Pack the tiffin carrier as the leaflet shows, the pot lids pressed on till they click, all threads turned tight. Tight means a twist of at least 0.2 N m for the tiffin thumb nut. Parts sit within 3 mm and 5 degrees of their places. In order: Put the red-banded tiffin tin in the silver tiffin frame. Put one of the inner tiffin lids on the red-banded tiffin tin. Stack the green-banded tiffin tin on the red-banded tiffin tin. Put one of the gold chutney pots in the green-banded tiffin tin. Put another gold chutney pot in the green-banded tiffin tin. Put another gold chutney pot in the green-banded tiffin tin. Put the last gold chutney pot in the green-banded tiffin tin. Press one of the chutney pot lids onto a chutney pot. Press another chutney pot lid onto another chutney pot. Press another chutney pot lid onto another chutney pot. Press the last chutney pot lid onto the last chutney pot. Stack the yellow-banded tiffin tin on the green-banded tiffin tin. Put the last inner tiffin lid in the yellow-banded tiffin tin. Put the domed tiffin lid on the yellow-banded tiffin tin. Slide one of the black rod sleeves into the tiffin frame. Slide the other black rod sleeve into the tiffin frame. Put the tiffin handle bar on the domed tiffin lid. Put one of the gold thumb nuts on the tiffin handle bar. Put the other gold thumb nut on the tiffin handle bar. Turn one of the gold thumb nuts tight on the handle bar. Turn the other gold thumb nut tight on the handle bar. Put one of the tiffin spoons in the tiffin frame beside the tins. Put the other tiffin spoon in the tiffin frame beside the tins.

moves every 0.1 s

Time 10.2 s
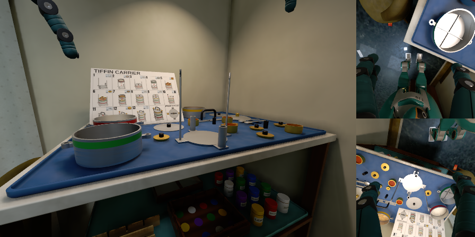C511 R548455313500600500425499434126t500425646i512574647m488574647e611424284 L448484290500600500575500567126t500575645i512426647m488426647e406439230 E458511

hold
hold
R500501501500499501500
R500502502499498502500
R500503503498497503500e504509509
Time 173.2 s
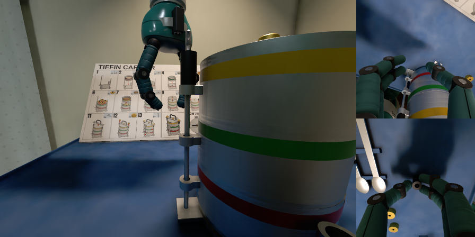C511 R606531296500600499508499400011t500485645i512514647m488513647e633460228 L499504310499600500588501547036t500527646i512474647m488474647e425438308 E516511

Rt500505500i500495500m500494500
Rt500500499i500499500m500497500
Rt500504498i500497498m500497498
Rt500508496i500494497m500494497
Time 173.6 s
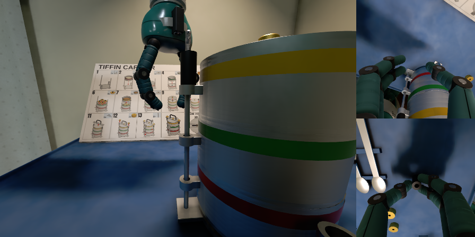C511 R606531296500600499508499400007t500487645i512512647m488510647e633460228 L499504310499600500588501547036t500527646i512474647m488474647e425438308 E516511

Rt500512495i500492496m500492496
hold
Rt500510496
hold
hold
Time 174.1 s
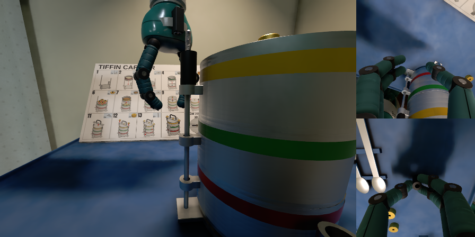C511 R606531296500600499508499400005t500488645i512511646m488510646e633460228 L499504310499600500588501547036t500527646i512474647m488474647e425438308 E516511

R500485500500499500500
R498470500
R490458498500497500500
R482453496500496500500
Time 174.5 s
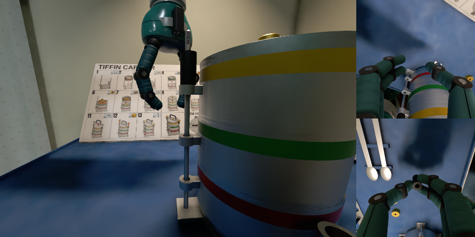C511 R604520296500600500510500401005t500488645i512511646m488510646e632457227 L499504310499600500588501547036t500527646i512474647m488474647e425438308 E516511

R474452496500495500500
R469455495500495500500e492483509
R466457495499495500500e490482513
R465457495499495500500e490483513
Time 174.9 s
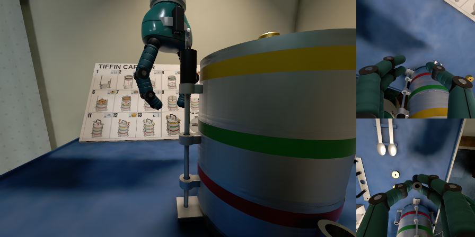C511 R592500294500600500518500402005t500488645i512511646m488510646e630449231 L499504310499600500588501547036t500527646i512474647m488474647e425438308 E516511

R465458495500495501500e488482514
R465458494500495501500e487483515
R465458494500495500500e483482519
R463460494499495500500e480481521
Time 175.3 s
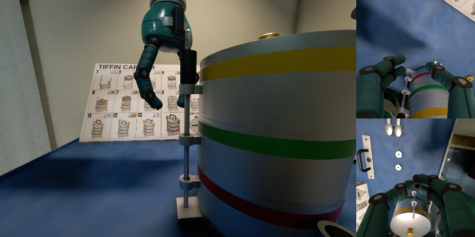C511 R574479292499600500526500403005t500488645i512511646m488510646e624442238 L499504310499600500588501547036t500527646i512474647m488474647e425438308 E516511

R459467494499495500500e479481520
R455474493500495500500
R456487493500496500500
R460500493500496500500
